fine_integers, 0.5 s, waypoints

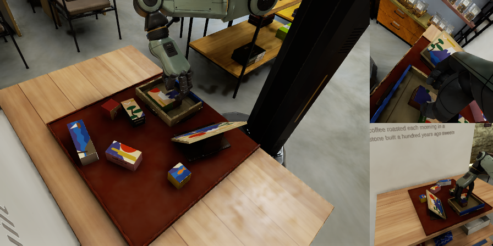R 487 113 85, 1 1 -100, -40 92 0, 43, tips 18 25 148, 30 87 150, 8 87 150, -13 52 67. Base. Camera 667 674 591, -26 -61 -75, -96 28 10
48743,11335,8487,-6370,30648,90,4300,1845,2458,14824,3024,8667,14970,769,8668,15016,-1345,5186,6729,0,0,0

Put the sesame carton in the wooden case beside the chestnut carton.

51610,11906,9173,4015,31057,22,7994,1911,541,14828,3026,10731,14975,773,10707,14940,-1338,4929,7738,-15,0,4
